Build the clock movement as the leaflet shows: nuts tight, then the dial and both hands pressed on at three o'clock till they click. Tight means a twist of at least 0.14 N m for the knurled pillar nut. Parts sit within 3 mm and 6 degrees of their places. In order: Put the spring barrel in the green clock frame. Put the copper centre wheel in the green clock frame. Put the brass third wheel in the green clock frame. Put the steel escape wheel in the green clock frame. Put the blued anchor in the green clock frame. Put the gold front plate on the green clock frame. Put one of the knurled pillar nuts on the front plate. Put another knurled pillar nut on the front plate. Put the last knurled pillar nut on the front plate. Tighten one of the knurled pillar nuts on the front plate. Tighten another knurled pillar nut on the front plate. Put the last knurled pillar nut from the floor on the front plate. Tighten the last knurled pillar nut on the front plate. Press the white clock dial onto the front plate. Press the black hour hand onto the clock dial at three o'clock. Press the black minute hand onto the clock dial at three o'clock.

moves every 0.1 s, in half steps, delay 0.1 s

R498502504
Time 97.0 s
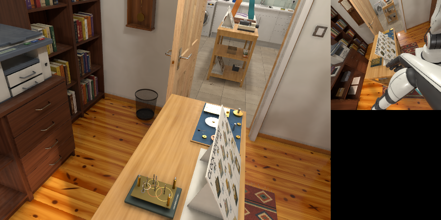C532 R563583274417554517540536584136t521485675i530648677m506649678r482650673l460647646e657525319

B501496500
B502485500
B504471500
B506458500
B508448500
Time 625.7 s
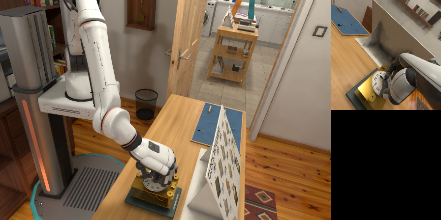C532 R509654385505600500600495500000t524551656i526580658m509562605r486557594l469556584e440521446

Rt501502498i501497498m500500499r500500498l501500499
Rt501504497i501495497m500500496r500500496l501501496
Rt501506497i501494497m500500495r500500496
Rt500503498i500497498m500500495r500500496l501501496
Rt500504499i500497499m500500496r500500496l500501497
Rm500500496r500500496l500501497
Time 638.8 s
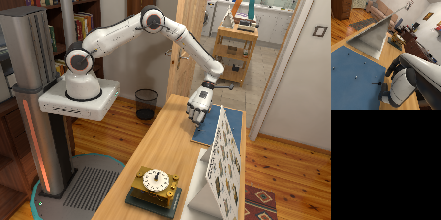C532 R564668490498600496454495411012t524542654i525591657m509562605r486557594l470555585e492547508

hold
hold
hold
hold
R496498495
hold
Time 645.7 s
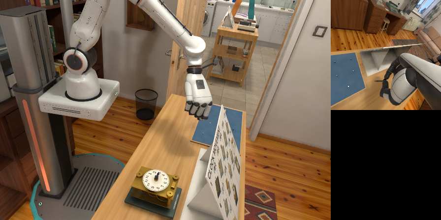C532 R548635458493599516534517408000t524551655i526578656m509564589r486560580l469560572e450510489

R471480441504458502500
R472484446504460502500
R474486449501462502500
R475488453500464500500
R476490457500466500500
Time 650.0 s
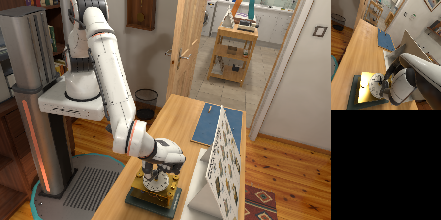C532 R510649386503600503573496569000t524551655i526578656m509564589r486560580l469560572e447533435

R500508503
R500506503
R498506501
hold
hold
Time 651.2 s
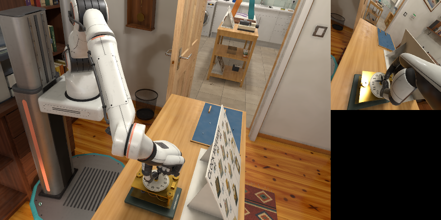C532 R510650386503600503573496569000t524551654i526578656m509564589r486560580l469560572e447533435

R498498501t502507497i501495498r499501499
hold
R498498501
hold
hold
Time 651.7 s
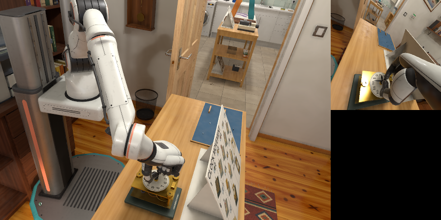C532 R510650385503600503573496569000t525552655i526578657m509564589r485561579l469560572e447534435

R498496501
R496496501
hold
hold
hold
hold
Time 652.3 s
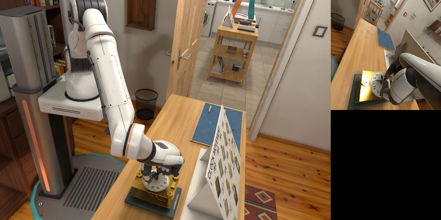C532 R510650385503600503573496569000t525552655i526578657m509564589r485561579l469560572e447533435

hold
R500500503
R500502503
R500504503
R500504503
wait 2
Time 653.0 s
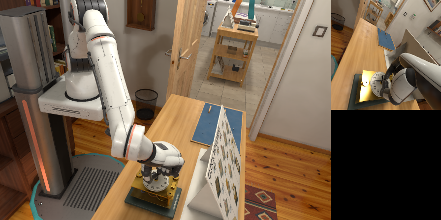C532 R510651385503600503573496569000t525552655i526578657m509564589r485561579l469560572e447534434

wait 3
R500498503498498501500t501510495i501491496m500500501r500500501l501499501
R500498503497494500500t502515492i502487493
hold
Rt503516492i503486493r500501499
Rm500500499
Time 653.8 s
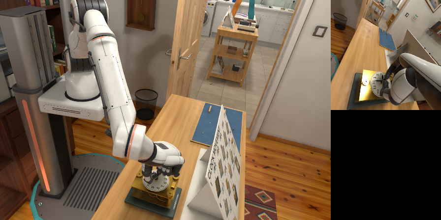C532 R510651385503600502571497570000t525552655i526578657m509564590r486561580l469559573e448534434

hold
hold
hold
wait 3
R497498502500506500500
R497498502500512500500
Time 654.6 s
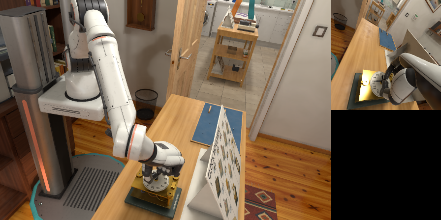C532 R510651385503600502571497570000t525552655i528578657m509564589r486561580l469559573e448534434

hold
hold
hold
hold
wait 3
R498500501498502501500
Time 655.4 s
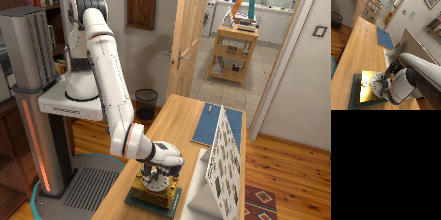C532 R510651385503600502575497567000t525552655i528578657m509564589r486561580l469559573e447533435

R498502501
R498504504
R498510504
R497514502
R497516502
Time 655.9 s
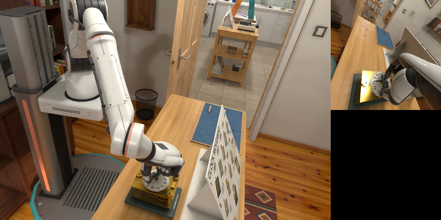C532 R510651385503600501575497566000t525552655i528578657m509564589r486561580l469559573e447533435

R497520502500500500500
R498524504t501516493i501485492
R498526504
R498528501
R498530501
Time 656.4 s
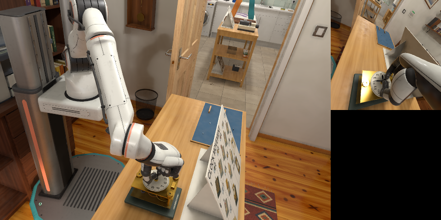C532 R510652385503600501575497566000t524551654i526578656m509564589r486561580l469559573e447533435

hold
hold
R498518501
R498510501
R498504501
R498500501
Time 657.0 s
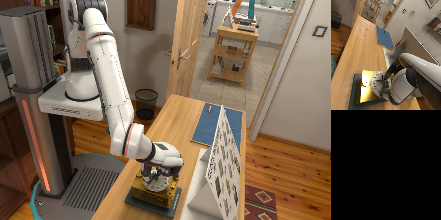C532 R510652385502600501575497566000t524552654i526578656m509564589r486561580l469559573e447533435

R500498503
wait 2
R498498501t502514493i503486492l500501500
R498496501t501512494i502488493
Rt501510495i502490494
R498494501t501509496i502491495
Rt501508496i502492496
hold
Rt501507496i501493496
hold
Rt501506497
hold
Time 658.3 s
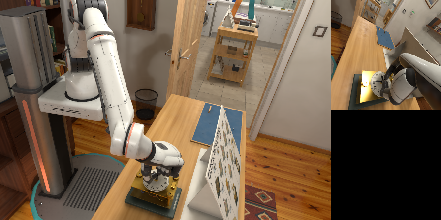C532 R510651385502600502575497566000t524552655i526578657m509564589r486561579l468560572e447533435

hold
Rt501503498i501497498
Rt500500499i500500501
Rt500499500i500501500
Rt500498500i500502500
Rt500497500i500503499
Rt500494500i499507499m500499505r500498503l501498503
Ri499508500m500498510r500496505l500498504
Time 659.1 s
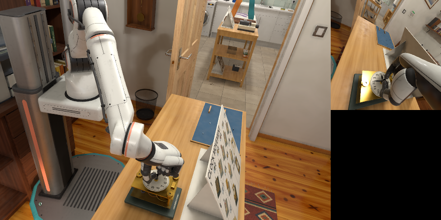C532 R510651385503600501575497566001t524549655i526580657m509564589r486561580l468560572e447533435

R500498503t500497500i499506500m500497511r500497509l501497508
Rm499499510r500500506l501499504
Rt500501500m499500507r500499504
R500488503t500501500m500500503r500500503l501500502
R500470503m500501502r500500503l500500502
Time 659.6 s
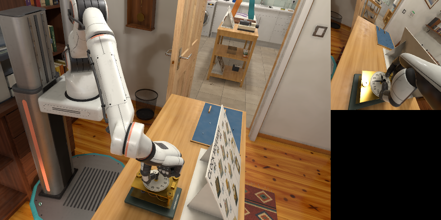C532 R510651385502600502575497566007t524546655i525588657m509561604r486558589l469557579e447533435

R497466502r500500503l500500502
R497482502m500501502r500500503l500500502
Rl501500502
Rr500499502
Rl501499501
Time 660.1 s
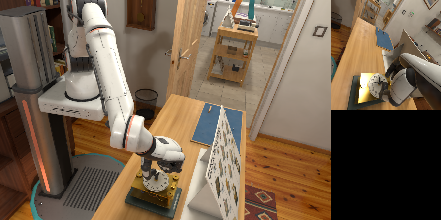C532 R510646385503600501575497566007t524546655i525588657m509562605r486558593l469557583e446530437

R498484501t500494500i499505500l500499501
R498462501t499489500i498510499l500499501
R492442509t499485502i498513501
R477432523l501500501
R471432528i499505501
